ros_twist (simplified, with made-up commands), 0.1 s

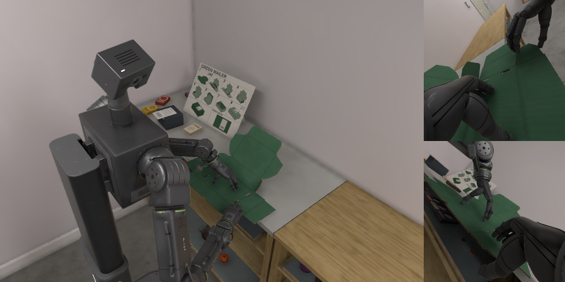R 365 -151 5, 46 32 -83, 74 37 56, 56, tips 13 5 105, 18 74 106, 3 74 105, -10 75 102, -23 75 92. L 449 -8 13, 2 -2 -100, -50 87 -2, 81, tips 12 8 103, 18 -89 104, 3 -90 105, -11 -90 102, -24 -88 86. Base. Camera -255 -822 1053, 49 64 -59, 79 -61 0

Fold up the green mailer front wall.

right_twist: {linear: {x: 0.023, y: 0.009, z: -0.003}, angular: {x: 0.00, y: 0.00, z: 0.00}}
right_gripper: {position: 0.056}
right_thumb: {thumb_x: 0.000, thumb_y: 0.000, thumb_z: 0.000}
right_index: {index_x: 0.000, index_y: 0.000, index_z: 0.000}
right_middle: {middle_x: 0.000, middle_y: 0.000, middle_z: 0.000}
right_ring: {ring_x: 0.000, ring_y: 0.000, ring_z: 0.000}
right_little: {little_x: 0.000, little_y: 0.000, little_z: 0.000}
left_twist: {linear: {x: 0.000, y: 0.000, z: 0.000}, angular: {x: 0.00, y: 0.00, z: 0.00}}
left_gripper: {position: 0.081}
left_thumb: {thumb_x: 0.000, thumb_y: 0.000, thumb_z: 0.000}
left_index: {index_x: 0.000, index_y: 0.000, index_z: 0.000}
left_middle: {middle_x: 0.000, middle_y: 0.000, middle_z: 0.000}
left_ring: {ring_x: 0.000, ring_y: 0.000, ring_z: 0.000}
left_little: {little_x: 0.000, little_y: 0.000, little_z: 0.000}
cmd_vel: {linear: {x: 0.000, y: 0.000}, angular: {z: 0.00}}
